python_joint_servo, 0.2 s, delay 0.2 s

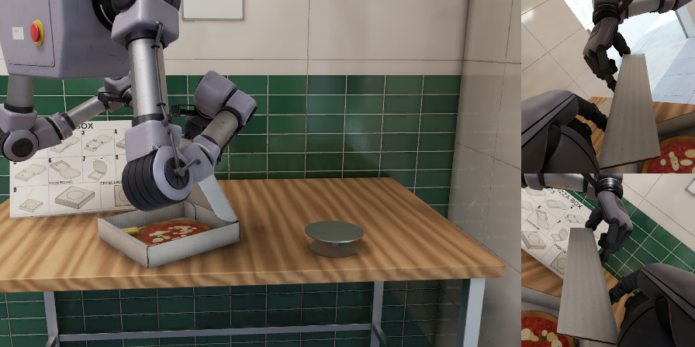R joints -23 24 139 -124 72 142, 257 -93 247, 10 22 -97, 50 83 24, 52, tips 14 0 124, 24 90 126, 5 44 75, -11 40 66, -27 37 59. L joints -12 17 130 -117 88 128, 281 86 246, 5 -24 -97, -26 94 -24, 51, tips 14 0 124, 24 -90 126, 5 -44 74, -11 -40 66, -27 -38 60. Torso joints 567. Base. Camera -556 -1038 506, 72 65 -24, 67 -74 0
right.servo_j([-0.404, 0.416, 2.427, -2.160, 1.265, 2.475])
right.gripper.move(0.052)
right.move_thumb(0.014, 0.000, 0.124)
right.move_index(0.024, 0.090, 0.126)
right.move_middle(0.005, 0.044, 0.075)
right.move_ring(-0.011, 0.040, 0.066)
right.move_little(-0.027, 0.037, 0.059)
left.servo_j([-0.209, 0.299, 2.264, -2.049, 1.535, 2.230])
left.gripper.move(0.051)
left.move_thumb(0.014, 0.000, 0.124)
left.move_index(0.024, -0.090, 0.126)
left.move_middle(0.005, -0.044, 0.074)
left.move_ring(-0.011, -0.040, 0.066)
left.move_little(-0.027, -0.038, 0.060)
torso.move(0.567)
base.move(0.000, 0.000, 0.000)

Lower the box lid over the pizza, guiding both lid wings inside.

right.servo_j([-0.493, 0.427, 2.430, -2.135, 1.184, 2.415])
right.gripper.move(0.034)
right.move_thumb(0.018, 0.011, 0.124)
right.move_little(-0.027, 0.038, 0.059)
left.servo_j([-0.285, 0.340, 2.269, -1.996, 1.459, 2.179])
left.gripper.move(0.034)
left.move_thumb(0.018, -0.010, 0.125)
left.move_middle(0.005, -0.044, 0.075)
left.move_ring(-0.011, -0.040, 0.067)
left.move_little(-0.027, -0.037, 0.060)
